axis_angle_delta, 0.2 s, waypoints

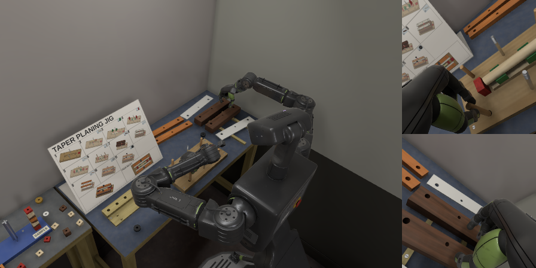R 560 -479 136, 1 0 -100, 100 -1 1, 27, tips 15 18 124, 15 76 125, 7 43 74, -10 40 66, -21 39 60. L 398 -17 100, 1 0 -100, -100 0 -1, 1, tips 15 -34 124, 17 -55 126, 6 -45 63, -10 -43 56, -22 -42 51. Base. Camera -189 710 1204, 44 -58 -68, -75 -65 7

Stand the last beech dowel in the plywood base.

right position: 0.0 0.0 0.0; gripper: 2.7; thumb: 0.0 -0.1 0.0; index: 0.0 0.0 0.0; little: 0.0 0.0 0.0
left position: 0.2 0.0 -0.4; rotation: 0.05 -1.00 0.00 0.7; gripper: 0.0; thumb: 0.1 -0.9 -0.3; index: 0.1 1.0 -0.3; middle: 0.0 0.0 0.0; ring: 0.0 0.0 0.0; little: 0.1 0.0 0.0
